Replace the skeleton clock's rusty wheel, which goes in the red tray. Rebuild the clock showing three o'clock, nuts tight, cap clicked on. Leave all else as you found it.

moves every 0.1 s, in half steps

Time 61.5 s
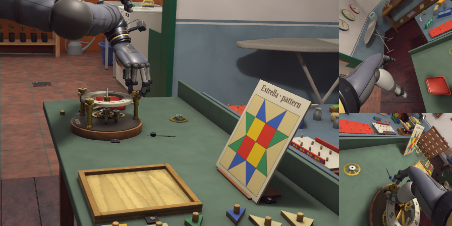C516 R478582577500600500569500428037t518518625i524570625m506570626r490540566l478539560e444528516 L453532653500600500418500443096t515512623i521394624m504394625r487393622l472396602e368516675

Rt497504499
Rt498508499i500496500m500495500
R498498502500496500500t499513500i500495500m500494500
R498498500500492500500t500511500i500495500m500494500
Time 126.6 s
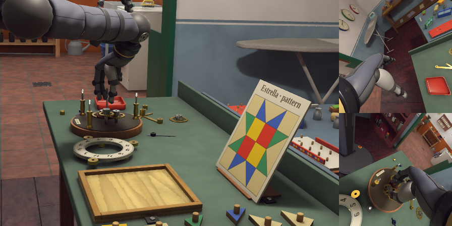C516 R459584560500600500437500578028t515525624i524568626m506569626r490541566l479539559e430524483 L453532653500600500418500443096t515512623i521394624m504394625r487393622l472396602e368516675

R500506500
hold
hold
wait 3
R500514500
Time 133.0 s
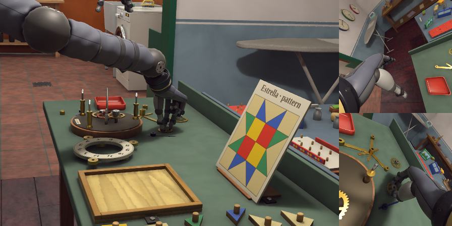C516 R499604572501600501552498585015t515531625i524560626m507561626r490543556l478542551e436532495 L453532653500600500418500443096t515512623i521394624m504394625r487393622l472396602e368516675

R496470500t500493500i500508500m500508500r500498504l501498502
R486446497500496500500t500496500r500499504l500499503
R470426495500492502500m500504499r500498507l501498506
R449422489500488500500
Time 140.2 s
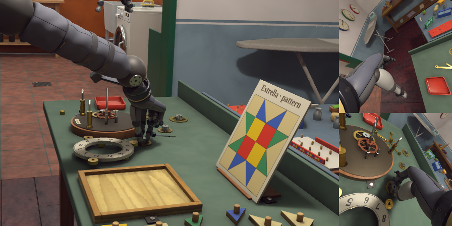C516 R484604543501600501538499592009t514534624i525558625m506559625r490542556l478542551e423521474 L453532653500600500418500443096t515512623i521394624m504394625r487393622l472396602e368516675

hold
hold
R498498500
hold
R500498500
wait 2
Rt501511497i498493498m500495498
R498502500t500504499i499498499m500498499
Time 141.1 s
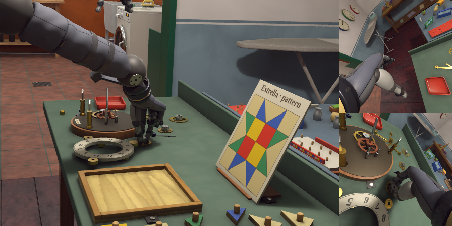C516 R484604543501600501538499592010t514534624i524558626m506559625r490542556l478542551e423521474 L453532653500600500418500443096t515512623i521394624m504394625r487393622l472396602e368516675

R498500500t500499500i500501500m500501500
R500496500t500498500i500502500m500502500
R500482500t500497500i500503500m500503500
R498468504500502500500t500496500i500504500m500504500
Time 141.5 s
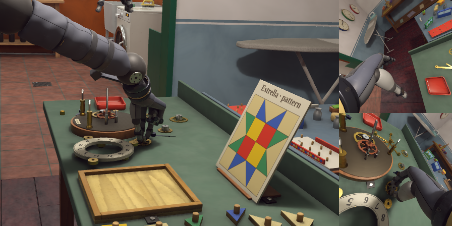C516 R484602543501600501538499592015t514531624i525561626m506562625r490542556l478542551e422521474 L453532653500600500418500443096t515512623i521394624m504394625r487393622l472396602e368516675

R482448519500504500500t501494500i500508500m500507500r500500503l501498502
R465436535500508500500m500505500r500499504l501497503
R451430550500510500500i499504500r500498507l501498506
R443430559500512502500r500500504
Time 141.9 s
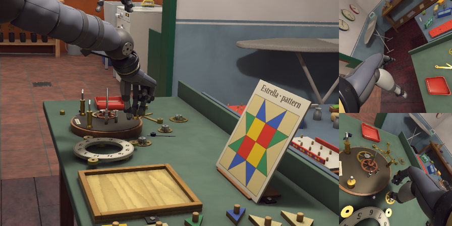C516 R476588552501600501544499590027t515526624i524568626m506568625r490541561l479539555e420516470 L453532653500600500418500443096t515512623i521394624m504394625r487393622l472396602e368516675

R438434563498514502500r500500504l500500503
R436440565498514502500l500500502
R436448567500514502500r500500502l500500502
R440460561500512502500r500500502
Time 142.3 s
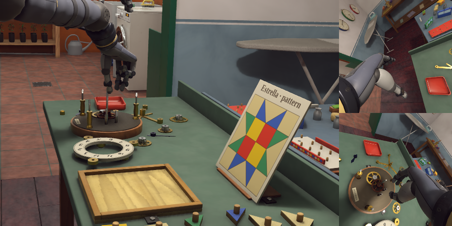C516 R462576566500600500553500585027t515526624i524568626m506568625r490541564l478539558e420515471 L453532653500600500418500443096t515512623i521394624m504394625r487393622l472396602e368516675

R458490542500508500500
R478526524500506502500r500499501l501500501
R491550509e513508513
R498558502
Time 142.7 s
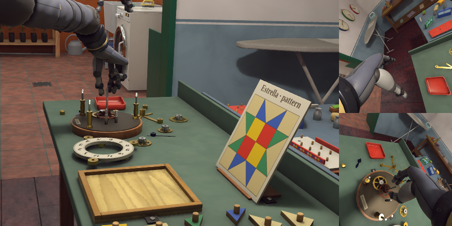C516 R458582570500600500556501583027t515526624i524568626m506568625r490541566l479539560e423517474 L453532653500600500418500443096t515512623i521394624m504394625r487393622l472396602e368516675

R500550500
R498540500
R500520500
hold
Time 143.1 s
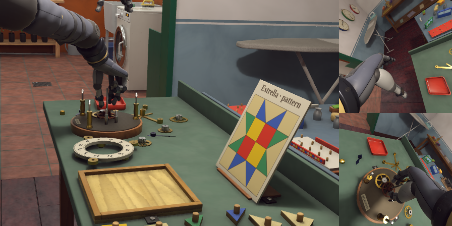C516 R458589570500600500556501583027t515526624i524568626m506568625r490540566l479539560e424519475 L453532653500600500418500443096t515512623i521394624m504394625r487393622l472396602e368516675

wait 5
R500506498
R500514498
R500524500
R500528500
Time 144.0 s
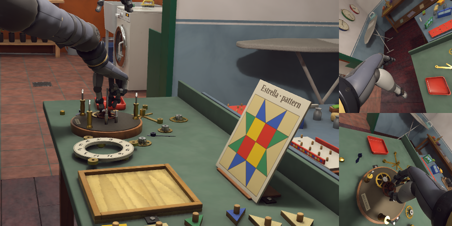C516 R458592570499600500556500583027t515526624i524568626m506568625r490540566l479539560e424520476 L453532653500600500418500443096t515512623i521394624m504394625r487393622l472396602e368516675

R500522500
R498514500
R498506500
R500502500
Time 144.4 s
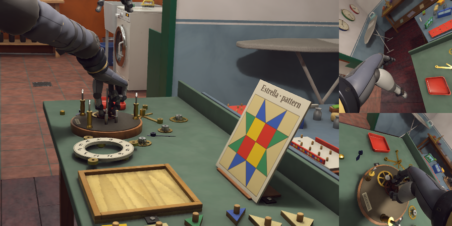C516 R458595570499600500556501583027t515526624i524568626m506568625r490540566l479539560e425521476 L453532653500600500418500443096t515512623i521394624m504394625r487393622l472396602e368516675

hold
hold
Rt500504500i500495500m500497501
Rt500505500i500494500m500496501
Rt500505500i500494500m500495500
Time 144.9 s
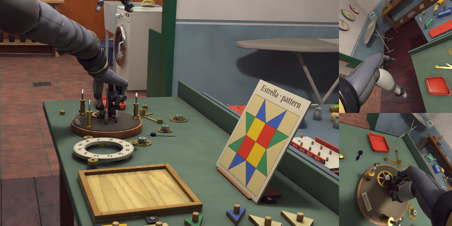C516 R458595570500600500556501583020t515529624i524563626m506565626r490540566l479539560e425521476 L453532653500600500418500443096t515512623i521394624m504394625r487393622l472396602e368516675

Rt500505500i500494500m500494500
Rt500504500i500494500m500494500
Rt500504500i500493500m500495500
Rt500502499i500497499m500498499
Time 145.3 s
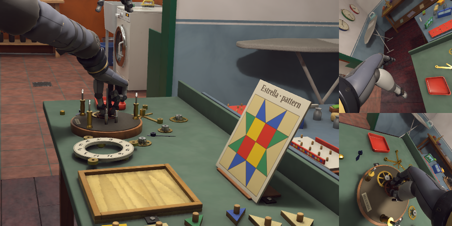C516 R458595570500600500556500583013t515532625i524559627m506560626r490540566l479539560e425521476 L453532653500600500418500443096t515512623i521394624m504394625r487393622l472396602e368516675

Rt501508498i499496498m500497498r500500499l500500499
Rt502514496i498494497m499494497r500500497l500500497
Rt502515495i498493497m499493496l501500497
R498498500t502515495i498491497m499492496r500500497
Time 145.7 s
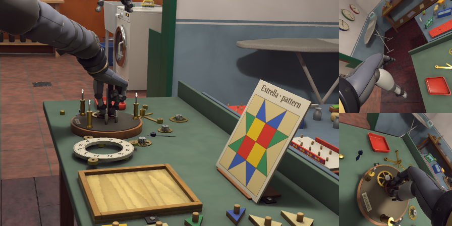C516 R458595570499600500556501583010t515534624i524559626m506559625r490540563l479539557e425521476 L453532653500600500418500443096t515512623i521394624m504394625r487393622l472396602e368516675

R500488500m500492497r500500497l501501497
R500476500t501513496
R500456500r500500497
R498440500m500493497r500501497l500500498
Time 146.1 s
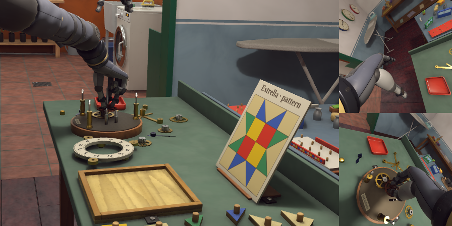C516 R458588570500600500556500583010t515534624i524558626m506559625r490540560l479540554e424520475 L453532653500600500418500443096t515512623i521394624m504394625r487393622l472396602e368516675

R500430500
R500432500t502514496r500501497l500500498
R498444500
R500460500
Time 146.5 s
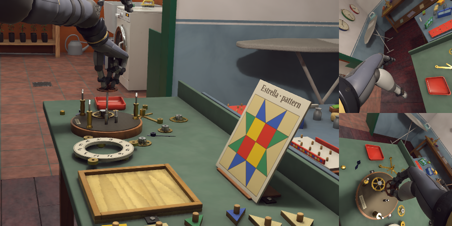C516 R458575570500600500556500583010t514534624i524558626m506559625r490541557l479540552e423516473 L453532653500600500418500443096t515512623i521394624m504394625r487393622l472396602e368516675

R500480500r500501499l500501499
R500492500
hold
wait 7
R500502500
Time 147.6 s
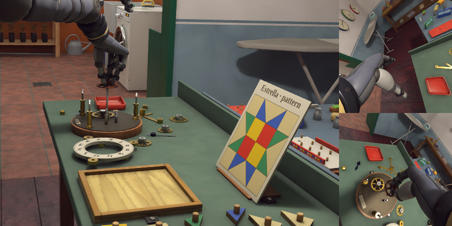C516 R458574570500600500556500583010t514534624i524558626m506559625r490542556l478541551e423516473 L453532653500600500418500443096t515512623i521394624m504394625r487393622l472396602e368516675

hold
hold
hold
R499492510500494498500
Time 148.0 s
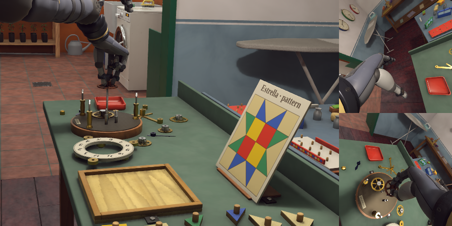C516 R458574570500600500555501583010t514534624i524558626m506559625r490542556l478541551e423516473 L453532653500600500418500443096t515512623i521394624m504394625r487393622l472396602e368516675

R496488524500486498500
R496496550500474500500
R496506572500462502500
R494512588502452500500
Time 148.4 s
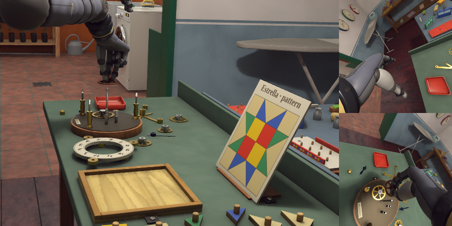C516 R457574582500600500535500594010t514534624i524558626m506559625r490542556l478541551e429520480 L453532653500600500418500443096t515512623i521394624m504394625r487393622l472396602e368516675

R494518594502450500500e551530579
R492524594502448500500
R490526591502448500500
R490530591502450500500
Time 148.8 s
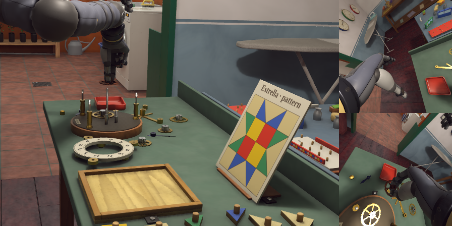C516 R455579603499600501496499600010t514534624i524558626m506559625r490542556l478541551e439527499 L453532653500600500418500443096t515512623i521394624m504394625r487393622l472396602e368516675

R492534592502450498500
R492538590502450498500
R492542586502452498500t503514495r499501499l500501500
R494546572502460498500
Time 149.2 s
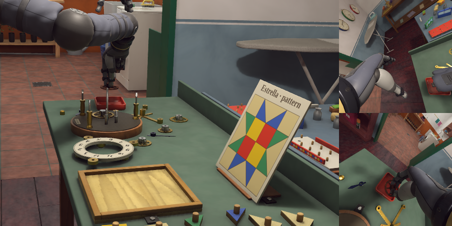C516 R453588622499600501461498592010t514534624i524558626m506559625r490543556l478541551e444535522 L453532653500600500418500443096t515512623i521394624m504394625r487393622l472396602e368516675

R495548554500470498500
R497542530500484498500
R499530508
R502516498e500500502
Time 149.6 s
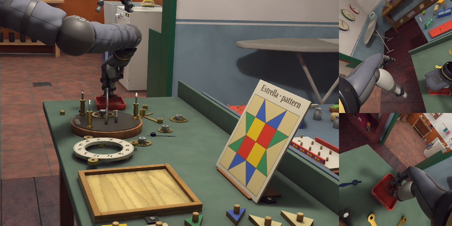C516 R453596628499600501451498587010t515534624i524558626m506559625r489543556l478542551e443540533 L453532653500600500418500443096t515512623i521394624m504394625r487393622l472396602e368516675

hold
hold
hold
hold
hold
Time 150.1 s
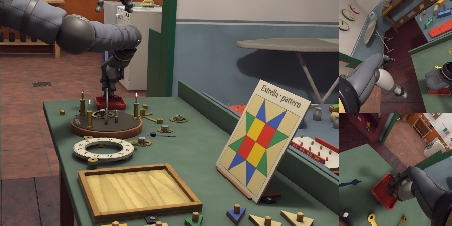C516 R453596628499600501451498587010t515534624i524558626m506559625r489543556l478542551e443539533 L453532653500600500418500443096t515512623i521394624m504394625r487393622l472396602e368516675

hold
R498510500
R498522498
R498528498500498500500
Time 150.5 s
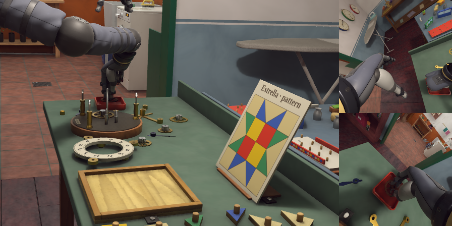C516 R453600627499600501451498587010t515534624i524558626m506559625r489543556l478542551e442540533 L453532653500600500418500443096t515512623i521394624m504394625r487393622l472396602e368516675

R500524500
R500514502
R500504500
hold
hold
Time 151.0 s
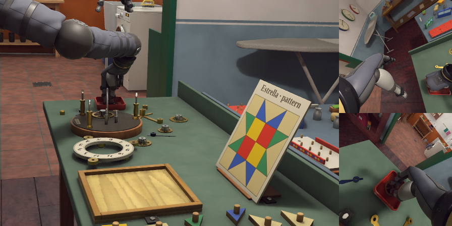C516 R453602627499600501451498587010t515534624i524558626m506559625r489543556l478542551e442542534 L453532653500600500418500443096t515512623i521394624m504394625r487393622l472396602e368516675

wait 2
R500500500
R500504500
R500506500
R500508500
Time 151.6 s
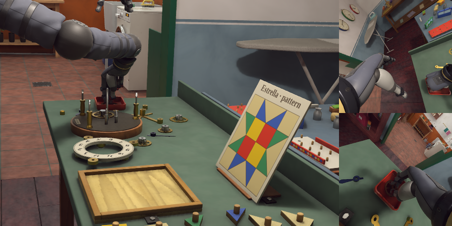C516 R453603627499600501451498587010t515534624i524558626m506559625r489543556l478542551e441542534 L453532653500600500418500443096t515512623i521394624m504394625r487393622l472396602e368516675

R500508500
R498506500
R498506500
hold
hold
